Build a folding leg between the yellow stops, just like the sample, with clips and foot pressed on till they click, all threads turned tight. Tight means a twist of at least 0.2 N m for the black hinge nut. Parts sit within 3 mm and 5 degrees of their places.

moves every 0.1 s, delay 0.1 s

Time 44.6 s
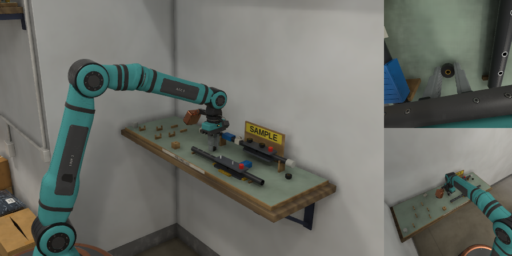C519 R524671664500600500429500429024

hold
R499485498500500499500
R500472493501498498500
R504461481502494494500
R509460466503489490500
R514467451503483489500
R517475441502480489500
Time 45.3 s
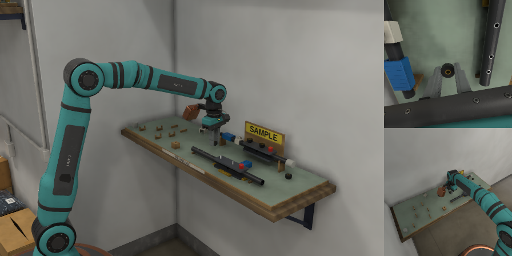C519 R526661658506600503435506425024

R519482434500477492500
R519486431498477495500
R520490429496476498500
R520492429495476502500
R519496432494477505500
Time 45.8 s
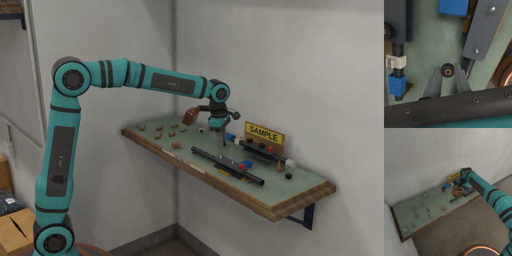C519 R533654632513599506461511408024

R517499437494479508500
R513501448494483509500
R510501461495487508500
R505501476496492506500
R502500487
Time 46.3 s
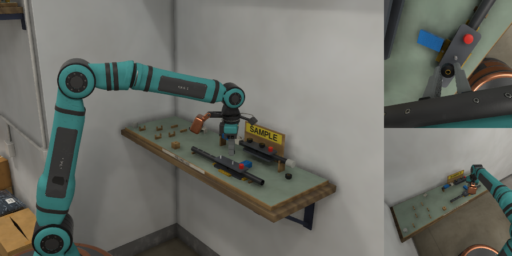C519 R539654612503600502484503401024

hold
hold
hold
R499499500
R499500500
R499505500
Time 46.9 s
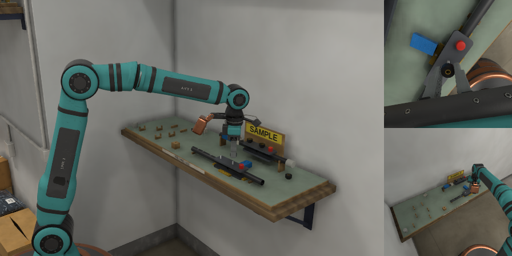C519 R540655609500600500487500401024

R499511500
R499514499
R499514499
R498511499
R498508500
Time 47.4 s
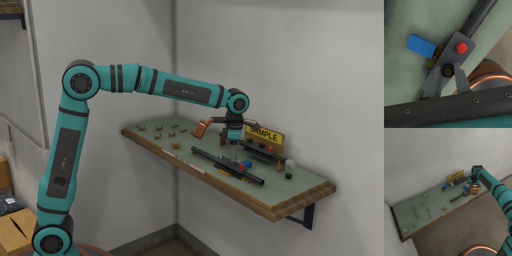C519 R540659609500600500487500401024

R499507500
hold
hold
R499499500501522500500
R499499500501545500500
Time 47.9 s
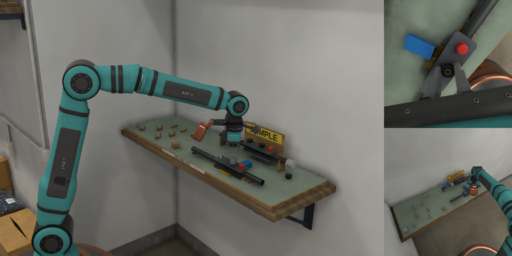C519 R540661609500600500484500401024

R499500500501565500500
R499499500501573500500
R499500500501576499500
R499500500501576499500
R499500500501576499500
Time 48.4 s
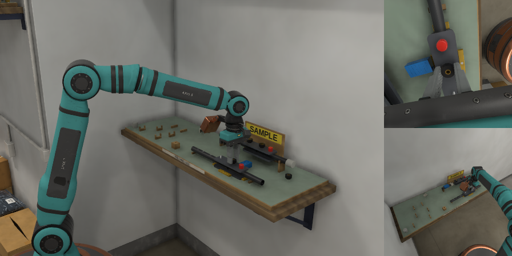C519 R540661609500600500417500445024

R499500500501577500500
R499500500500577500500
R499499500500577499500
R499500501500576499500
R499500501500577499500
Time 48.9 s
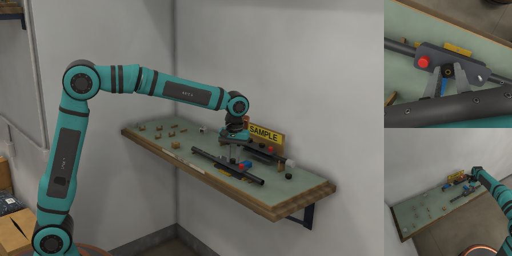C519 R540661609500600500414500552024

R499500501500577500500
R499500501500577500500
R499500500500576500500
R499500501500576500500
R499500501500576500500
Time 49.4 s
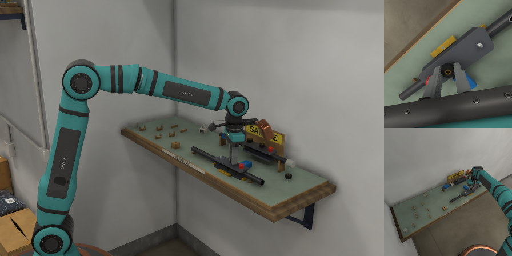C519 R540661609500600500490500599024

R499500501500577500500
R499500501500577500500
R499500501500577500500
R499500501500577500500
R499499501500577500500
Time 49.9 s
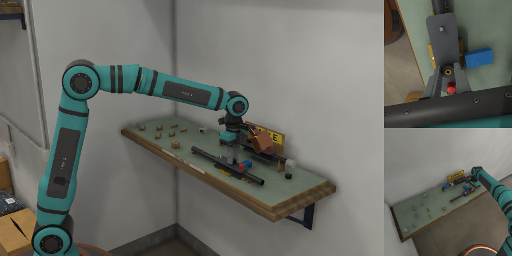C519 R540661609501600500586500551024

R499500501500576500500
R499500501501576500500
R499500501501576500500
R499500501501577500500
R500500500501577500500
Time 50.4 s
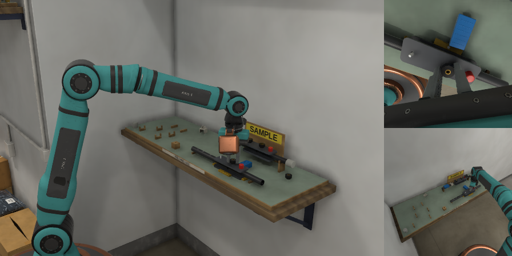C519 R540661609500600500593499463024

R500499500501573500500
R500499500501554500500
hold
hold
hold
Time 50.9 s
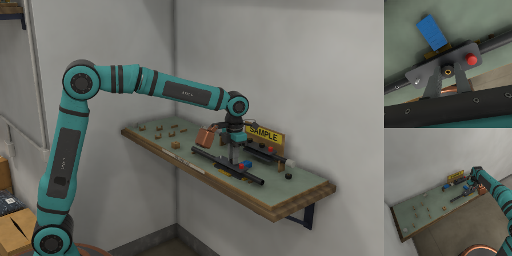C519 R540661609500600500541500409024

R499499501501502500500
hold
hold
hold
R500499500501500500510
hold
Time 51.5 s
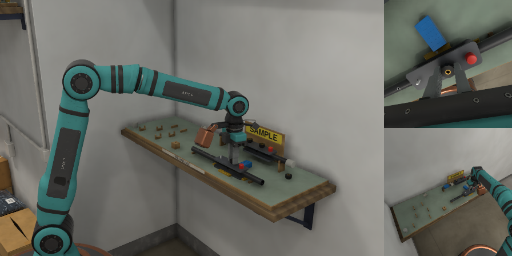C519 R540661609500600500539500408024

hold
hold
R498498500500496500500
R498498500500478500500
R498499500500456499500
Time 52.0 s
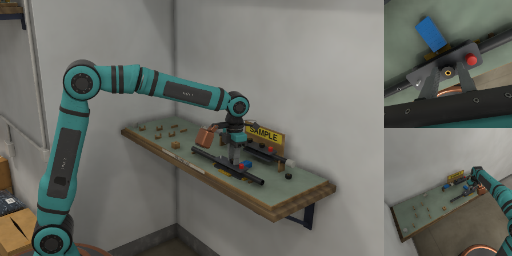C519 R540661609500600500540500408034

R499498500500439499500
R499498500500430499500
R499498500500427500500
R499499500500426500500
R499499500500426499500
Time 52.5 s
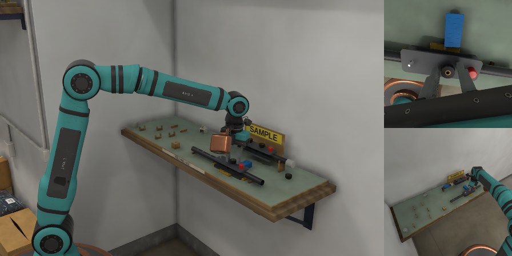C519 R540661609500600500591500459034

R498499499500426499500
R498498499500426499500
R498498499500426499500
R499498500500426499500
R499498500500426499500
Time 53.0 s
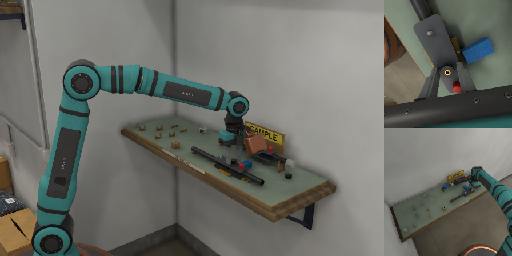C519 R540661609500600500578500562034

R499498500500426499500
R499498500500426500500
R499499500500426500500
R499499500501426500500
R499499499501426500500
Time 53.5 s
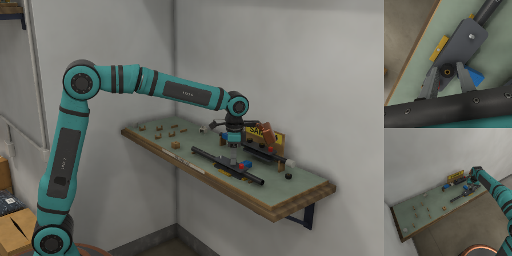C519 R540661609500600499499501600034

R498498499501427500500
R499498499500427500500
R499498500500426500500
R499499500500426500500
R499499500501426500500
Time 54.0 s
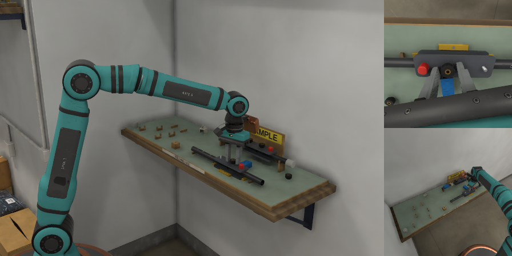C519 R540661609500600500416500554034

R499499500501426500500
R499498499500426500500
R499498500500426500500
R499498500500429500500
R499499500500443500500
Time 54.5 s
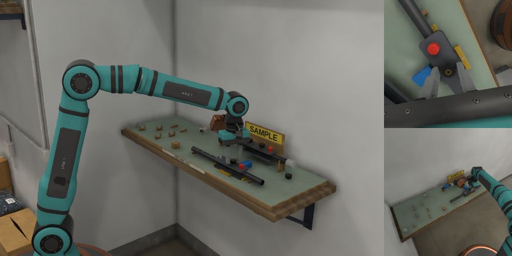C519 R540661609500600500414501449034

R499499499500460500500
R499499499500478500500
hold
hold
R498498500500499500466
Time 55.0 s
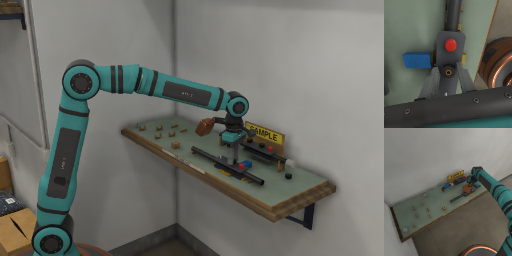C519 R540661609500600501445501417034

hold
hold
hold
R499498500500504500500
R499498500500523500500
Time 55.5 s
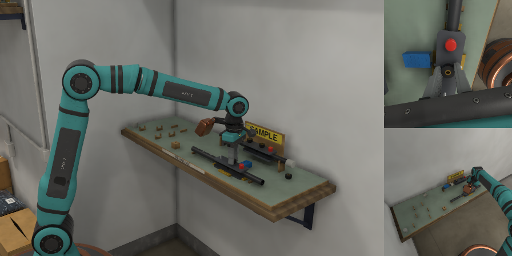C519 R540661609500600501445501416024

R499498500500545500500
R499498500500563500500
R499498500500571500500
R499499500501574500500
R499499500501575500500
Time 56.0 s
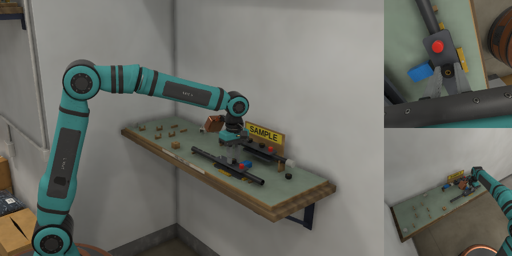C519 R540661609500600499405500467024

R499499500501575500500
R499499500501575500500
R499499500500575499500
R499499500500575499500
R499499500500575500500
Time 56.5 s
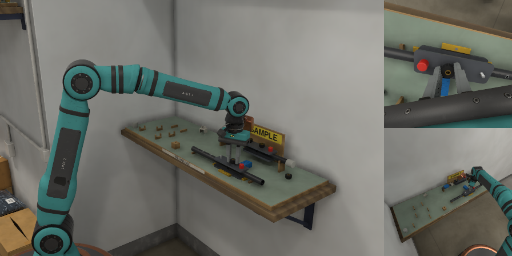C519 R540661609500600500416500555024

R499499500501575500500
R499499500501576500500
R499498500501576500500
R499498500500576500500
R499498500500575500500
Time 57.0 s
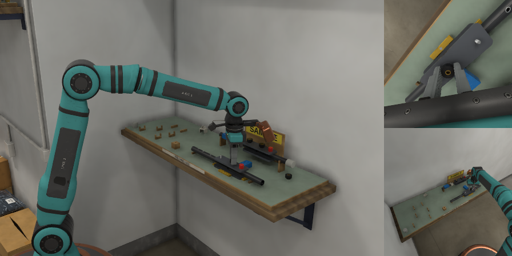C519 R540662609500600500513500599024

R499498500500575500500
R499498500501575500500
R499498500501576500500
R499498500501576500500
R499498500501576501500
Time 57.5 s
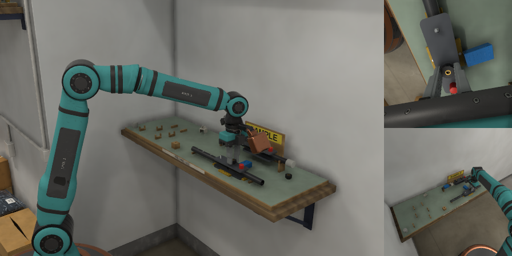C519 R540662609501600500591499541024

R499498500501575501500
R499498500501575501500
R499498500500575501500
R499498500500575500500
R499498500500572500500
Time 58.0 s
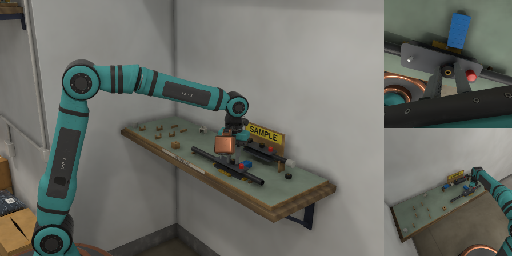C519 R540662609500600500583500444024

R499498500501553500500
R499498500501531500500
hold
hold
hold
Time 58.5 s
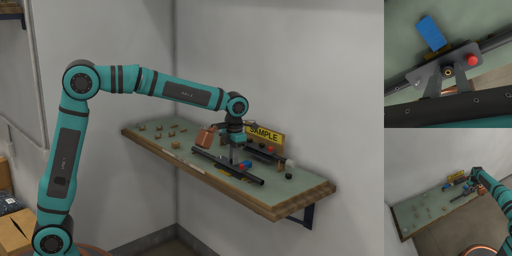C519 R540662609500600500540500408024

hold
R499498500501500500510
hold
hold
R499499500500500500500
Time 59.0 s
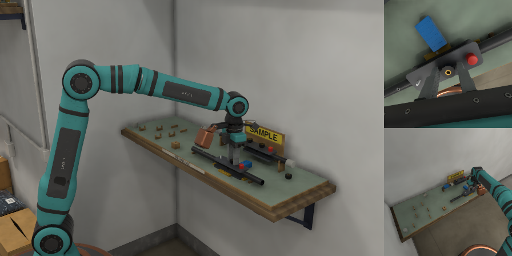C519 R540662609500600500539500408034

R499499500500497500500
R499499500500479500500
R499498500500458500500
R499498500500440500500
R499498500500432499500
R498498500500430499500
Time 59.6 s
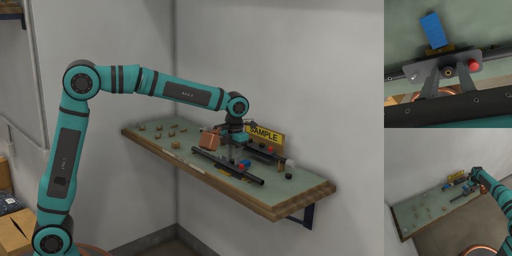C519 R540662609500600501574500433034

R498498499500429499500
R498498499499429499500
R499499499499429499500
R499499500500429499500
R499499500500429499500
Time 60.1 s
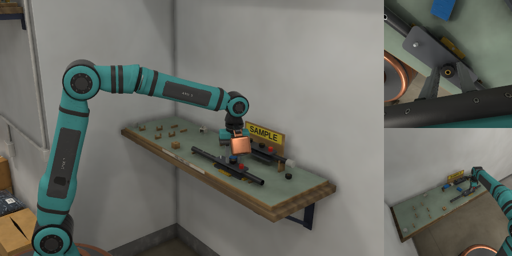C519 R540662609500600500598500522034

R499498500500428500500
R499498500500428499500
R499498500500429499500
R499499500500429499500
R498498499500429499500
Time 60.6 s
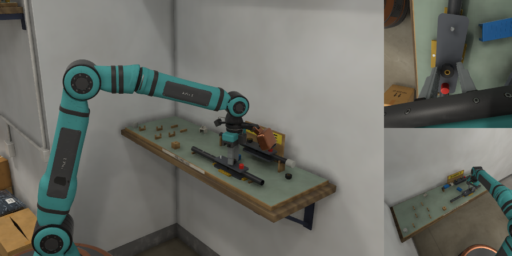C519 R540662609500600500537500593034

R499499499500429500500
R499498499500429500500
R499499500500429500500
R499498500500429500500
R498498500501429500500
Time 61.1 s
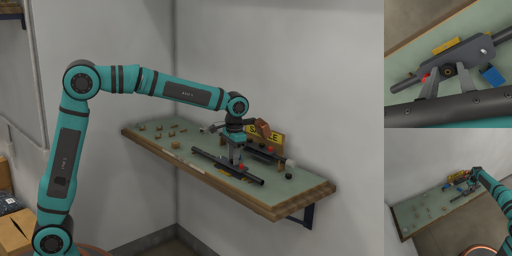C519 R540662609500600500445500584034

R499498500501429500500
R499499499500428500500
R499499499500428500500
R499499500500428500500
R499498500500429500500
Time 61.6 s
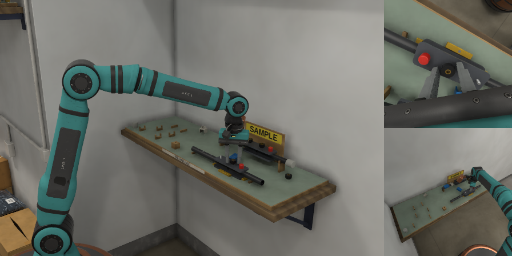C519 R540662609501600500400501502034

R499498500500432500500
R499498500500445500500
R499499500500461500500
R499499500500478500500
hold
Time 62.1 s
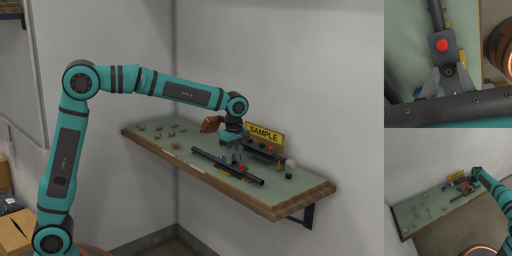C519 R540662609501600501425501434034

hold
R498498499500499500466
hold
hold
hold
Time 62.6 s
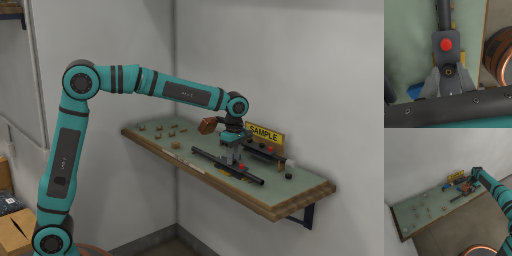C519 R540662609500600501431501428034

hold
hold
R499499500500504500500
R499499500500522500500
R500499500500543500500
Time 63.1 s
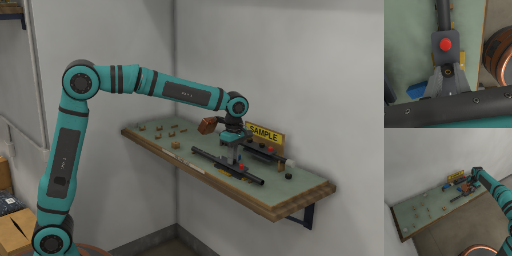C519 R540662609500600501430501428023

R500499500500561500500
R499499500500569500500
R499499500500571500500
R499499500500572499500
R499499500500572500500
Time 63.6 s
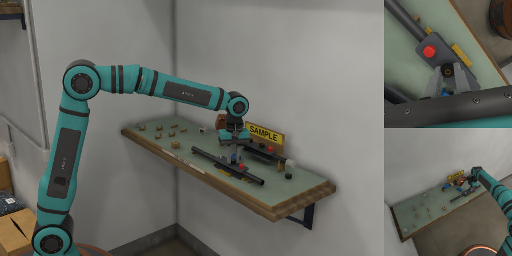C519 R540662609500600500400500502022

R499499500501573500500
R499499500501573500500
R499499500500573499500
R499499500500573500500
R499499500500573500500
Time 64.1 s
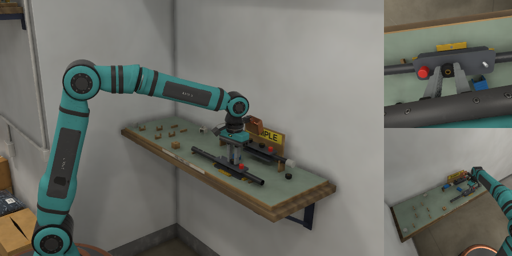C519 R540662609500600500439500579022

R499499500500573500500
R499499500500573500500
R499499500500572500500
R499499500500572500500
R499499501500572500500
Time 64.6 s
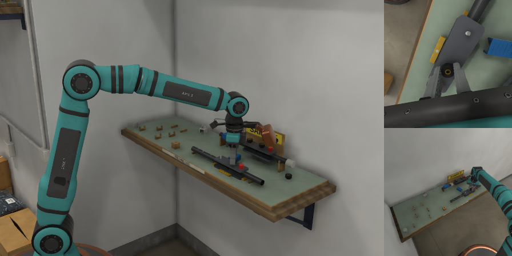C519 R540662609500600500532500595022

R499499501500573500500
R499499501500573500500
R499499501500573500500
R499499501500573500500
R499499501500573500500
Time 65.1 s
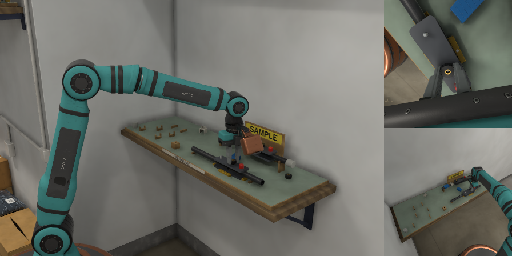C519 R540662609500600500599500517022

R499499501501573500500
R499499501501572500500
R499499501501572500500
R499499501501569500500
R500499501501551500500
